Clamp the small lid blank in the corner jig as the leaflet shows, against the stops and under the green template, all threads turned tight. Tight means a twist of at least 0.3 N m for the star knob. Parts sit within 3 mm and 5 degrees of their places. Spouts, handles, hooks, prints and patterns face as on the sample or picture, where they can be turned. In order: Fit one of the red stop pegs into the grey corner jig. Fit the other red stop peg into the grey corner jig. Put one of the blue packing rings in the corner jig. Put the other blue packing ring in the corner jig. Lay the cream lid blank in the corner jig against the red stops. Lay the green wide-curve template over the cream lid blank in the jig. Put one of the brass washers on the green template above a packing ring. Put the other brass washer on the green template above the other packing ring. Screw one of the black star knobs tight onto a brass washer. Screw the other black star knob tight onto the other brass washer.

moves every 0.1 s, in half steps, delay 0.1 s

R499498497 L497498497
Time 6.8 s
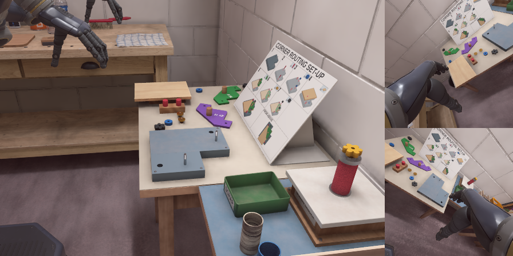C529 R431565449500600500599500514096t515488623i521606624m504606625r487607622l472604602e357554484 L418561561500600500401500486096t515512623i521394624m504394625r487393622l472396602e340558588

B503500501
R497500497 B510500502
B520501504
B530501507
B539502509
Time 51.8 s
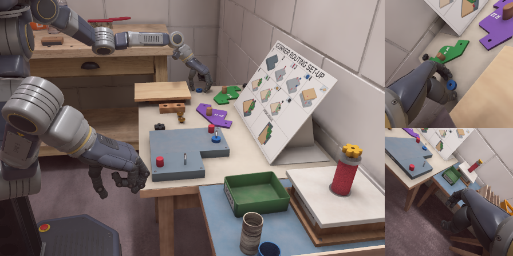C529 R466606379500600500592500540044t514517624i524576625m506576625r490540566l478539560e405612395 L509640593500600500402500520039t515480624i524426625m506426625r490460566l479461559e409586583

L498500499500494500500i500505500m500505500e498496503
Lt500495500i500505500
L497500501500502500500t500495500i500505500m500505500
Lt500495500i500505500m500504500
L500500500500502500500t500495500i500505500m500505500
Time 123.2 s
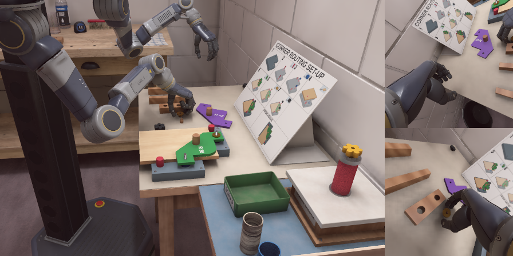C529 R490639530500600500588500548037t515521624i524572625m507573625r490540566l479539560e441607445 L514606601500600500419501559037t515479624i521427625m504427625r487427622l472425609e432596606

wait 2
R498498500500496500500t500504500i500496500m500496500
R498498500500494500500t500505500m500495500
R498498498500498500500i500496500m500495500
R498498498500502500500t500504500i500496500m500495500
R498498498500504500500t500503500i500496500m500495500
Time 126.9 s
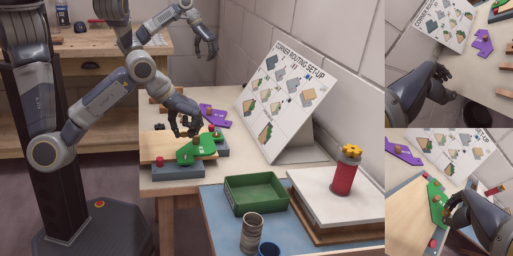C529 R497615448500600500597500526020t515528625i524563626m507562625r490542558l479541553e415612419 L514606601500600500419501559037t515479624i521427625m504427625r487427622l472425609e432596606

R500540484t501508498
R498526500
R498508500r500500499
Ri499496499l500500499
hold
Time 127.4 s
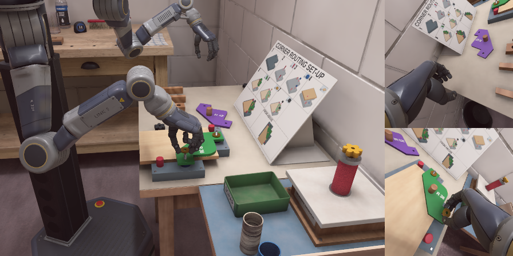C529 R497623442500600500597500525019t515529624i524564626m507563625r490543558l479541553e410614422 L514606601500600500419501559037t515479624i521427625m504427625r487427622l472425609e432596606

Rt501508498
hold
Rr499500499
Rl500501499
R498500500t501509498m499496499
R498506498r500501499
R500512498i499495498
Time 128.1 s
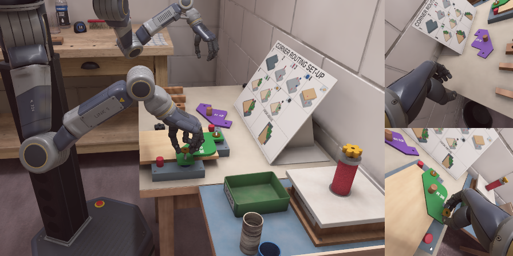C529 R497623442500600500597500525019t515529624i524564626m506563626r490542556l478542551e410614422 L514606601500600500419500559037t515479624i521427625m504427625r487427622l472425609e432596606

R500512500
R498508500t501507498
Rt501506498i500497499m500497498r500500501l501499501
R498502498m500497499r500499501
Rr500499502
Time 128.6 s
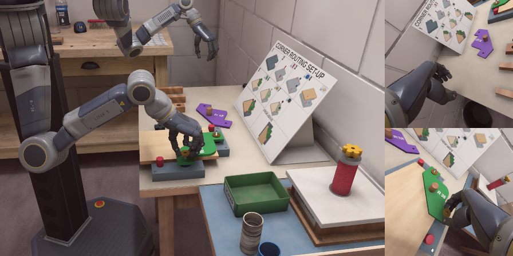C529 R497625442500600500597500525019t515529624i524563625m506562625r490543557l478541551e409615424 L514606601500600500419501559037t515479624i521427625m504427625r487427622l472425609e432596606

R498500496l500500501
R496498498
hold
R498500500
hold
hold
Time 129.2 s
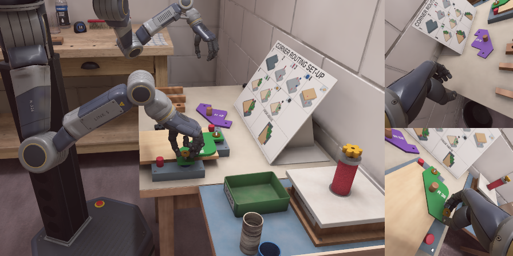C529 R497626442500600500597500524019t516529624i524564625m506563626r490542558l478541553e408615424 L514606601500600500419501559037t515479624i521427625m504427625r487427622l472425609e432596606

hold
R498508498
R498514500
R498510500
hold
hold
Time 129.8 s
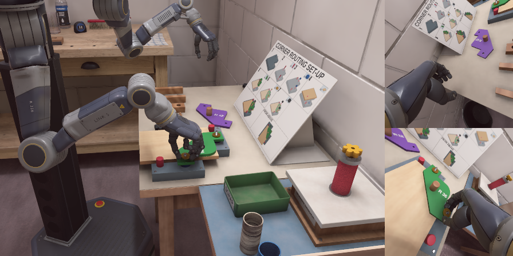C529 R498628442500600500597500524019t516529624i524564625m506562626r490542558l478541553e407616425 L514606601500600500419501559037t515479624i521427625m504427625r487427622l472425609e432596606

Rt500503500i499498500m500499500
R496500498500498500500t500499500i500499500m500499500
Rt500499500i500502500m500502500
R498498498500502500500t500498500i500503500m500503500
R498480500t500497500i500505500m500505500e512492482
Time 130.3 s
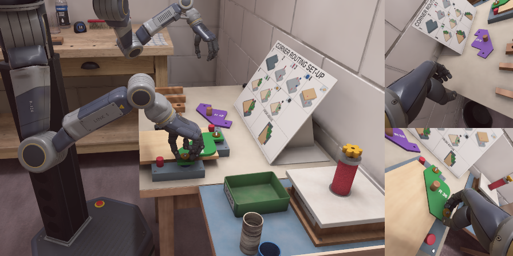C529 R497628442500600500597500525022t515527624i524565625m506563626r490542558l478541553e407616425 L514606601500600500419500559037t515479624i521427625m504427625r487427622l472425609e432596606

R496460504t500493500i500508500m500511500r500500502l500500502
R485458530500492500500t500488500i500512500m500514500r500499505
R471470563502482500500t500491500l501498503
R464488583500478500500r500499504l501498503
R462502589500478500500t500498500i500502500r500499503l500499504
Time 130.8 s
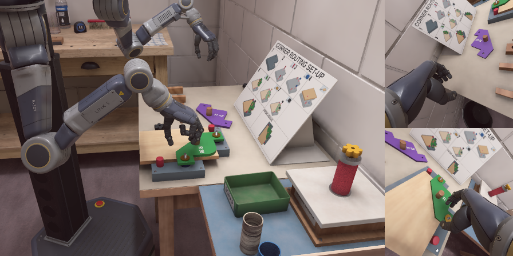C529 R494620452500600500595500533048t515516624i524578625m506579626r490541563l479540556e411614422 L514606601500600500419500559037t515479624i521427625m504427625r487427622l472425609e432596606

R462508591502478500500r500500502l500500503
R462508589500478500500r500500502
R462508589500476500500
R462510589502476500500e504502510
R462510589502476500500
